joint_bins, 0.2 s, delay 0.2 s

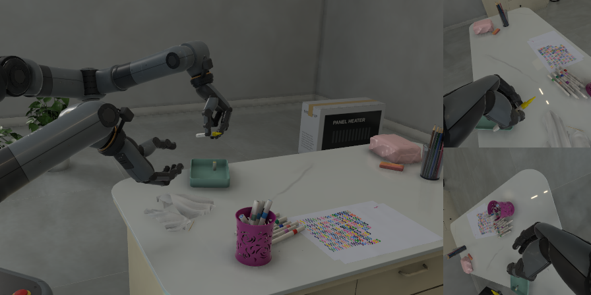R joints 64 27 -55 97 -130 56 -2, 537 212 203, 36 93 -7, 33 -20 -93, 31, tips 17 23 124, 26 70 125, 6 71 125, -15 70 121. L joints 6 75 11 103 75 -88 68, 527 483 183, -2 -51 -86, -64 -66 40, 5, tips 17 -34 123, 24 -56 124, 6 -56 124, -14 -43 56. Torso joints 257. Camera 955 -645 557, -32 89 -33, 94 34 3

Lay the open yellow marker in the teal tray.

128 128 128 128 128 128 128 83 128 128 128 128 128 128 128 128 128 128 128 128 105 122 137 132 110 146 100 0 128 128 128 128 128 128 128 128 128 128 128 128 128
